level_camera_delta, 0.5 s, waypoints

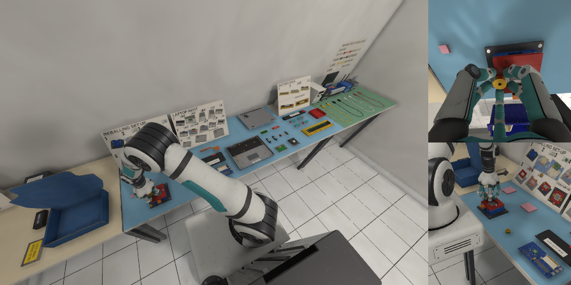R -379 851 308, 0 100 0, 82 0 -57, 33, tips 0 -24 147, 23 -7 146, 15 20 147, -14 20 146, -23 -7 147. Base. Camera 916, 0 77 64, 100 0 0

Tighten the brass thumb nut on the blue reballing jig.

R500498499501511500490t500506500i495501501m497495500r502497501l505502500 B500500500
